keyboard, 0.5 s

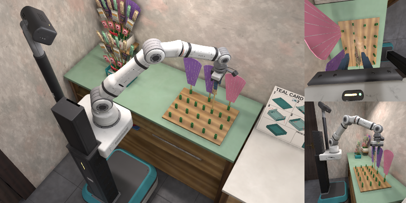R 305 1268 1125, 0 100 0, -55 0 -84, 38. Base. Camera 1566, -4 78 63, 100 5 0

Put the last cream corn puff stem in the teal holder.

> f13
